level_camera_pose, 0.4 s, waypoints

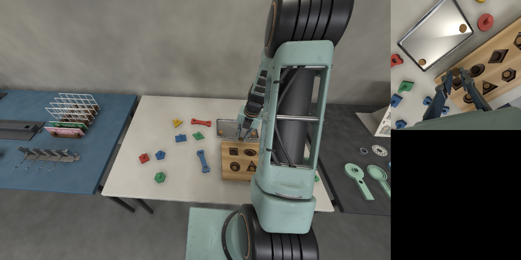R 236 656 465, 1 100 1, 90 0 -43, 23. Base. Camera 750, 0 79 61, 100 0 0
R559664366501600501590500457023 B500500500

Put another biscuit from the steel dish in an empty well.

R550670354500600500597500474022
